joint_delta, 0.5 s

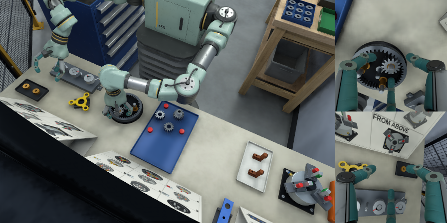R joints 82 66 -77 124 -157 105 -52, 523 -369 161, 56 -18 -81, -27 -96 3, 77, tips 0 -46 146, 40 23 146, -40 23 147. L joints 80 3 -85 82 -138 113 20, 495 -59 47, 0 0 -100, 94 -35 0, 76, tips 0 46 147, 40 -23 146, -40 -23 146. Torso joints 376. Base. Camera 886 322 896, -50 -18 -85, -44 89 7

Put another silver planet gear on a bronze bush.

R497500499501498498503501t500500500i500500500m500501500 L539608521637524548482501t500500500i501500500m500500500 T503 B500500500
